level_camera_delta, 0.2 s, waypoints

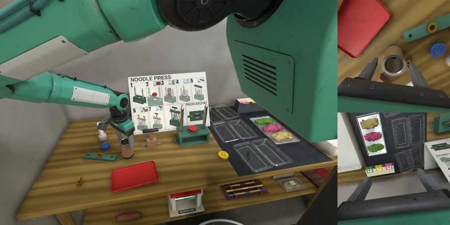R 442 219 854, 0 100 0, -99 0 -17, 110. L -203 498 572, 2 100 2, -77 0 64, 74. Base. Camera 1346, -1 52 85, 100 2 0

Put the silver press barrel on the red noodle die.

R500500500 L500511500 B500500500
